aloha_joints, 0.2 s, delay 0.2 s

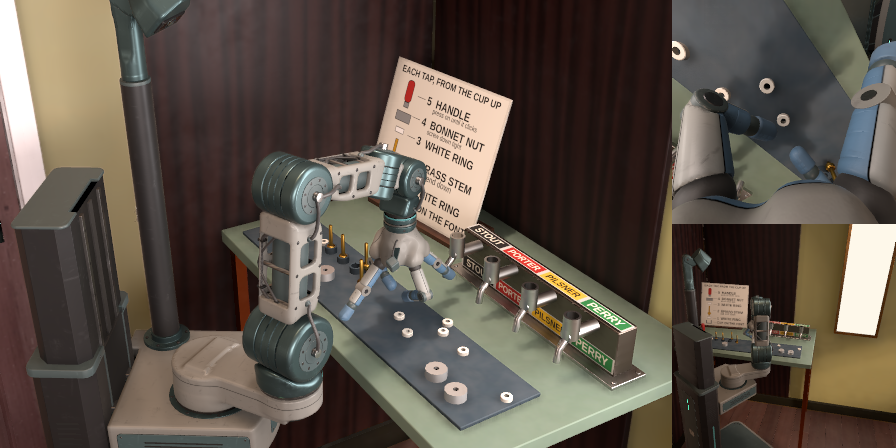R joints 26 -79 -2 115 0 67 -74, 390 171 47, 0 0 -100, -61 79 0, 28, tips 0 -23 127, 124 0 138, 0 23 127, -124 0 138. Torso joints 453. Base. Camera 382 -1356 1011, -6 88 -46, 100 6 -2
[0.457, -1.386, -0.034, 2.009, -0.005, 1.168, -1.293, 0.17, 0.000, -0.023, 0.127, 0.124, 0.000, 0.138, 0.000, 0.023, 0.127, -0.124, 0.000, 0.138, 0.453, 0.000, 0.000, 0.000]

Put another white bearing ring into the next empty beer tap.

[0.460, -1.389, -0.024, 2.031, -0.006, 1.133, -1.290, 0.17, 0.000, -0.023, 0.127, 0.124, 0.000, 0.138, 0.000, 0.023, 0.127, -0.124, 0.000, 0.138, 0.453, 0.000, 0.000, 0.000]
